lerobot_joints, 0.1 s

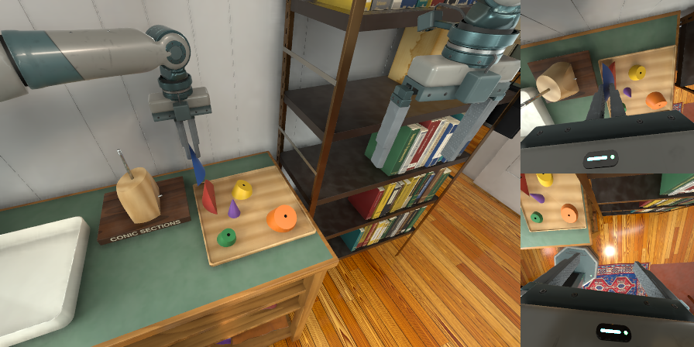R joints 121 63 -91 122 -64 105 -118, 465 -338 310, 0 -1 -100, 0 -100 1, 128. L joints 107 21 -103 82 105 -84 68, 699 94 184, 1 -1 -100, 17 -99 1, 11. Torso joints 624. Base. Camera 165 -13 578, 73 -10 -67, -14 -99 0
{"right_j1.pos": 121.2, "right_j2.pos": 63.1, "right_j3.pos": -90.6, "right_j4.pos": 122.1, "right_j5.pos": -64.3, "right_j6.pos": 104.8, "right_j7.pos": -117.6, "right_grip.pos": 100, "left_j1.pos": 106.8, "left_j2.pos": 21.4, "left_j3.pos": -103.1, "left_j4.pos": 81.9, "left_j5.pos": 105.3, "left_j6.pos": -84.4, "left_j7.pos": 67.8, "left_grip.pos": 9, "t1.pos": 624.2, "forward.pos": 0.0, "left.pos": 0.0, "turn_left.pos": 0.0}

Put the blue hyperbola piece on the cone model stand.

{"right_j1.pos": 121.2, "right_j2.pos": 63.2, "right_j3.pos": -90.6, "right_j4.pos": 122.1, "right_j5.pos": -64.3, "right_j6.pos": 104.8, "right_j7.pos": -117.6, "right_grip.pos": 100, "left_j1.pos": 106.2, "left_j2.pos": 28.3, "left_j3.pos": -104.5, "left_j4.pos": 86.1, "left_j5.pos": 103.5, "left_j6.pos": -83.2, "left_j7.pos": 66.6, "left_grip.pos": 7, "t1.pos": 623.9, "forward.pos": 0.0, "left.pos": -0.1, "turn_left.pos": 0.0}
